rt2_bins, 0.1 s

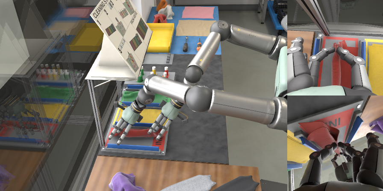R 633 154 72, 53 38 -76, -17 92 35, 0, tips 0 -3 143, 23 85 142, 0 14 147, -23 88 141. L 806 204 69, 58 23 -78, 19 -97 -14, 1, tips 0 12 144, 23 -86 141, 0 -7 145, -23 -87 141. Base. Camera 257 1256 1097, 29 -76 -58, -95 -31 -7

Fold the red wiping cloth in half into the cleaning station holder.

0 128 125 130 128 128 128 255 128 128 128 128 128 128 128 128 128 128 128 128 128 125 129 125 126 127 255 128 128 128 128 128 128 128 128 128 128 128 128 128 128 128
